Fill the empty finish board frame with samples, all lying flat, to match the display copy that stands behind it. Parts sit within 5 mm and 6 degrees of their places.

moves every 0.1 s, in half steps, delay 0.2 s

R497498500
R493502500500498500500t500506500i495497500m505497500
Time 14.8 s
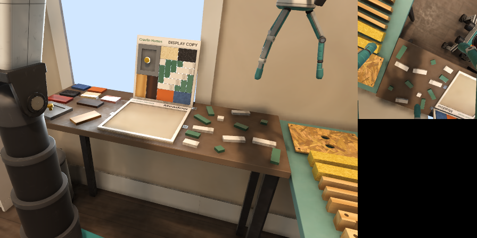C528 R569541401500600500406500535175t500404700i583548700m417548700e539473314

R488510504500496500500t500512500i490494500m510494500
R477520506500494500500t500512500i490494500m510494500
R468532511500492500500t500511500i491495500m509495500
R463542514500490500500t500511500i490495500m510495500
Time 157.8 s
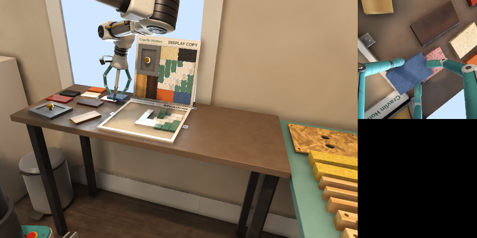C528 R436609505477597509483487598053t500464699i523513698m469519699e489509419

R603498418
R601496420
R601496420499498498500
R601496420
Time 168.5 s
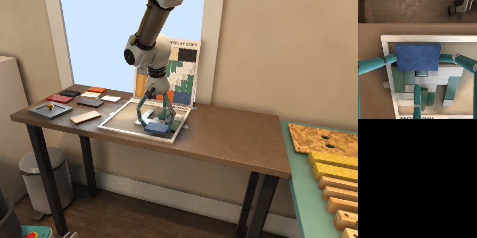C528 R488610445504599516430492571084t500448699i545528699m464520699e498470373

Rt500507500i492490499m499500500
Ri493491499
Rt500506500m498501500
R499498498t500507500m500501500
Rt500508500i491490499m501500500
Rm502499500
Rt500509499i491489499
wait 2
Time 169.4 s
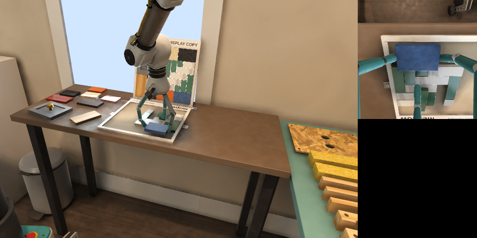C528 R488610445504599516430492571084t500449699i545528699m466520699e498470373

R497502497t500507500i493491500m498501500
R497508495t500506500i494492500m497501500
R498512494t500505500i495492500m496502500
R498510499t500507500i492491499m499500500
R499506502t500508500i490489499m502499500
R497502505m503498500
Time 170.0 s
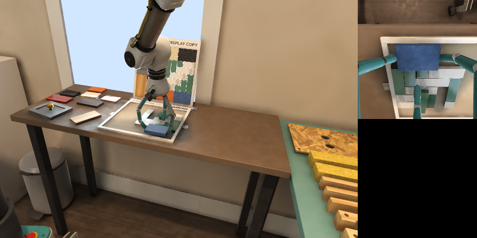C528 R489612444504599516430492571086t500448699i546528700m463522699e498471374

R499502502
R498506501
R498508499
R497510497t500506500i493492500
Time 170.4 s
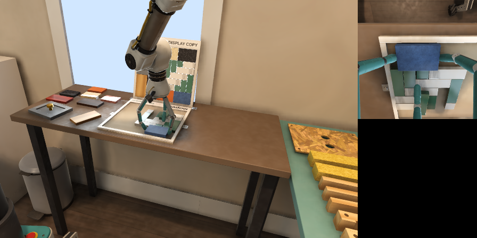C528 R489613445504599516430492571084t500448700i546528700m465520699e498472375

R497506497t500502500i498497500
Rt500499500i501500500m499500500
Rt500499500i501501500m498501500
Rt500498500i502501500
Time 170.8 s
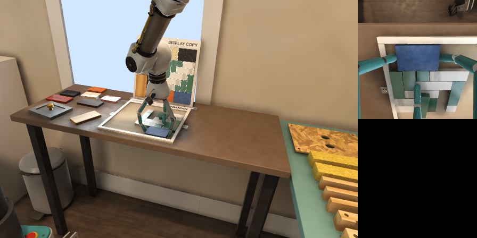C528 R489615445504599516430492571085t500447700i546528700m465520699e499473376

Rt500498500i503501500m497502500
Rt500494500i506502500m493504500
Rt500493500i508503500m488507501
Rt500493500i508502500m489507501
Rt500495500i507502500
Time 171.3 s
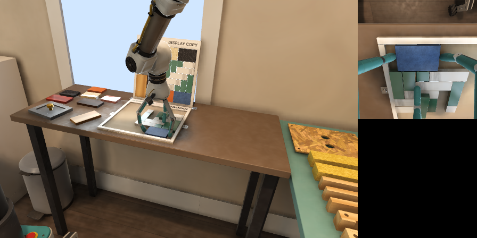C528 R489615445504599515430492571098t500442700i550530699m457524699e499473376

R498498499499500498500t500500499i500499500
R496492501496500486500t500503500i496497500m504498500
R495484505493498475500t500509500i489493500m510494499
R502484506494500477500
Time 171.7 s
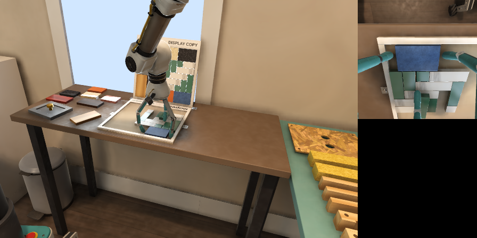C528 R489615445506599515430494571106t500440699i553531699m451528700e499473376

R511488501t500501500i501500500m495503500
R519494495t500496500i504502500
R521498493t500496500i505503500
R517500494i502501500
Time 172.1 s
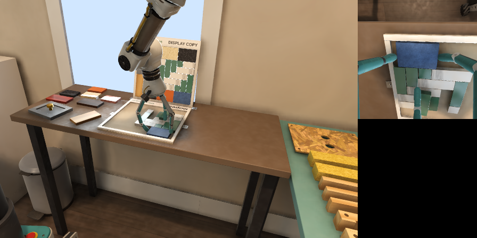C528 R491613445516598512430503571099t500444700i549529699m452528700e499475377

R511500495
R505498497i500499500
hold
Ri499498500
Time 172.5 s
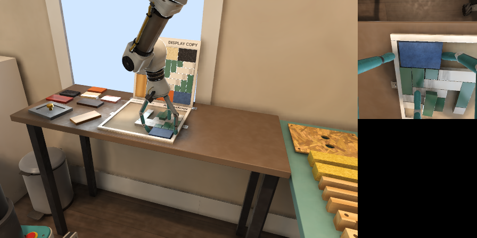C528 R493613444516598512430503572104t500442700i552531699m450529700e499474377

hold
Ri498497500
hold
R499498498i497497500
R501498498
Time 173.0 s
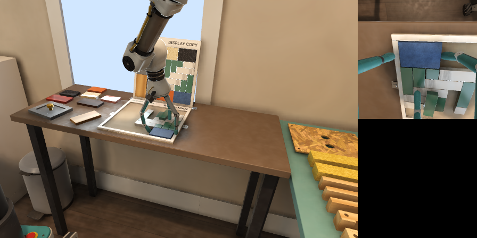C528 R494613444516598512430503572103t500442700i551529699m450529700e499474377

hold
R501498498
hold
hold
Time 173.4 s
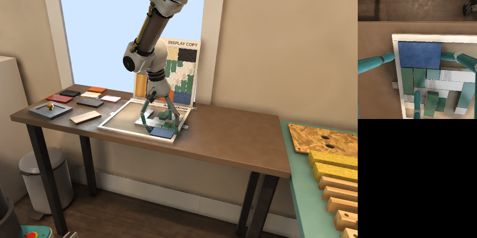C528 R494613444516598512430503572103t500442700i550529699m450529700e499474376

hold
R496490499i497497501
R494482500
R490470503500498500500
R485464506498494501500t500499500i499498500m499501500
R471466514496488501500i502501500
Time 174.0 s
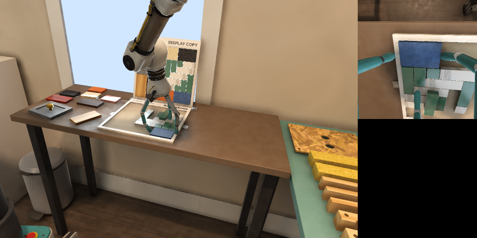C528 R494611444516598512430503572102t500442700i549528700m450529700e499472376

R451470527492484502500i503502499
R429482543490480503500
R409492557490478503500
R395500565490476503500
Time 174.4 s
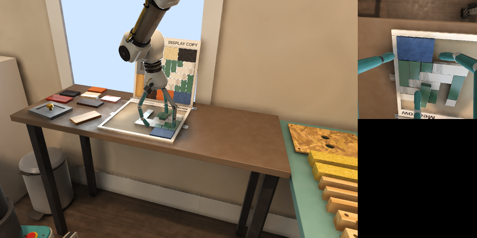C528 R488606448514598510425504566104t500442700i550528700m449530700e499473377

R390500568490476503500
R386500569490476503500
R384500571490476503500
R384502571492478502500e481584592
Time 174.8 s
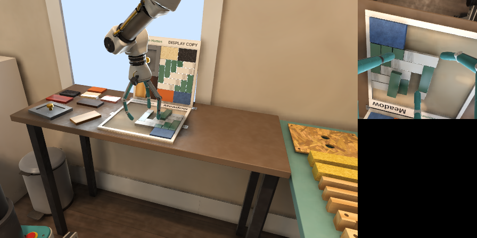C528 R469606459511599506416506554104t500442700i551529699m449530700e499487390

R386502569493478504500
R386500571493476504500
R386500569491476504500
R386500569493476504500
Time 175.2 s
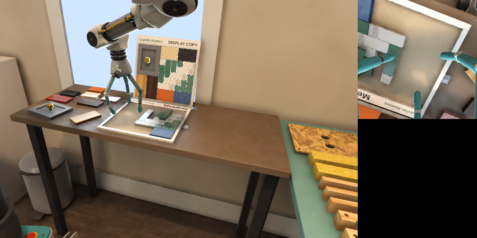C528 R448607472509600502409507541104t500442700i551529699m449530700e495502407

R386500569493476504500
R386498569493476506500
R386496569493476506500
R386494569493476506500
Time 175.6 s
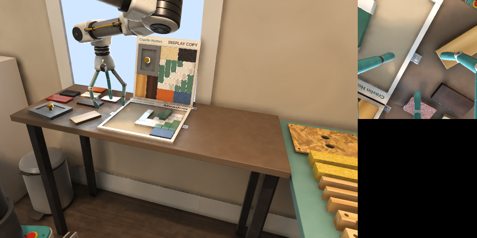C528 R428607485506600498404506526104t500442700i551529699m449530700e484514426

R386494569493476506500e419526593
R386494569493478506500
R386496569495478505500
R386496569495476505500
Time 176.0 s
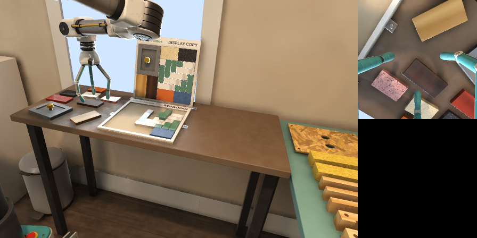C528 R407607498503600493401503510104t500442700i551529699m449530700e469520444

R388496569496476507500
R392496567496476507500
R398498562496478507500
R413506554496478507500
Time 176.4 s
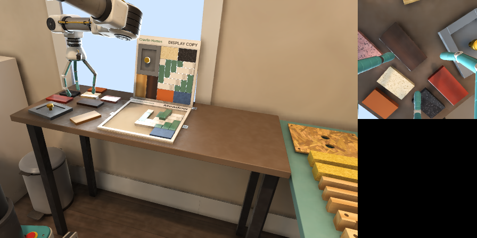C528 R386607511500599489400499496104t500442700i551529699m449530700e450523458

R428516541496478507500
R450518530498480507500
R466514519498484507500
R482506509499490504500
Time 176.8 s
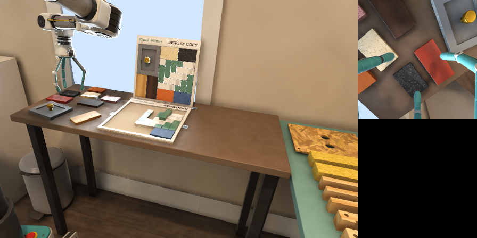C528 R371609520497599485402494482104t500442700i551529699m449530700e434524465

hold
R498498499
hold
hold
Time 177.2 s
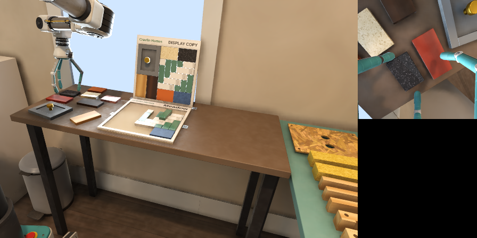C528 R368610522496599484403492476104t500442700i551529699m449530700e432524466

R498510499
R497522497
R497528497
R498524499
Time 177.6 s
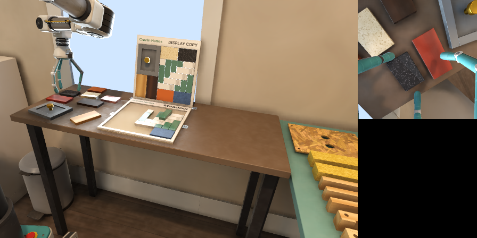C528 R368612522496599484403492476104t500442700i551529699m449530700e431525466

R498516499
R497510497
R497506497
hold
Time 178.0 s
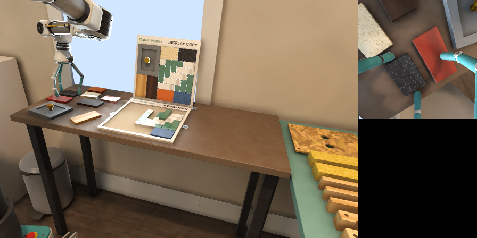C528 R368616522496599484403492476104t500442700i551529699m449530700e430526465

hold
R499498498t500503500i497499500m502498500
Rt500505500i495498500m504497500
Rt500505500
Rt500505500i495497500m504497500
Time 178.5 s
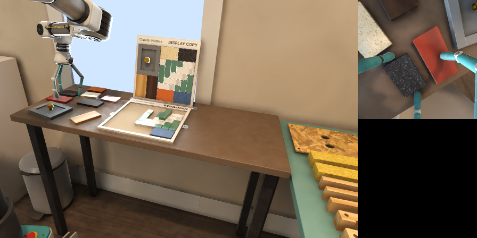C528 R367617522496599484403492476102t500443700i550528699m450529700e430527465

Rt500505500i496497500m500499500
Rt500503500m504498500
Rt500506500i492496500m510494500
hold
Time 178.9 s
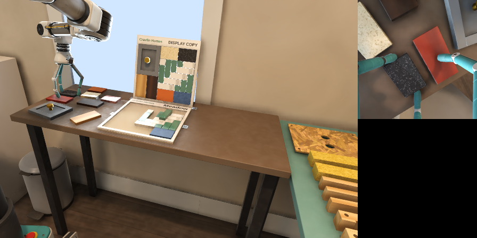C528 R368617522496599484403492476093t500448700i544525699m452528700e430527465

Rt500508499i493496499m511492499
R498490499t500509499i496497499m509491499
R499482498e507488504
R501468498m508489499
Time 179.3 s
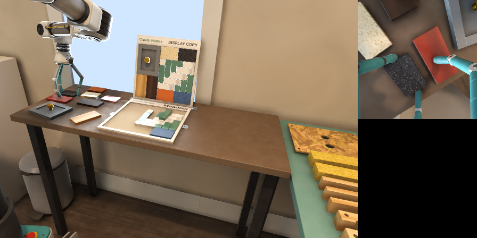C528 R368617522496599484403492476085t500449699i536521699m456529700e430527465

R509464494t500507499i501501500m506490499
R526464489t500506500i502502501m505491500
R547470484t500505500i503502501m504491500
R572482475
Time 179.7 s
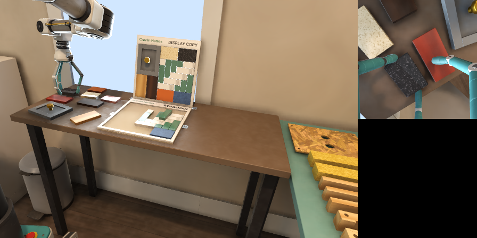C528 R369612522496599484403492476084t500449699i535520698m455529700e434524466

R591490470t500507500i499499500m508490499
R606496464t500508500i497498500m510490499
R613496464
R616496462e590480448
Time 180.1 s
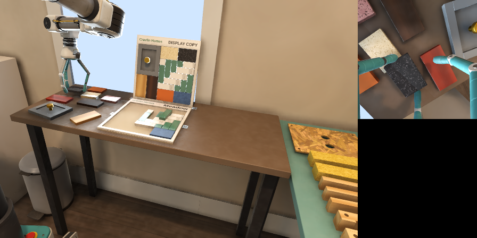C528 R382609517496599484403492476086t500448699i537521699m454528700e448523459

R616496462t500508499e585476445
R616496462e582476441
R616498460t500507499i501501499m508491499e575478439
R616498460t500506500i502501500m507491499e571476438
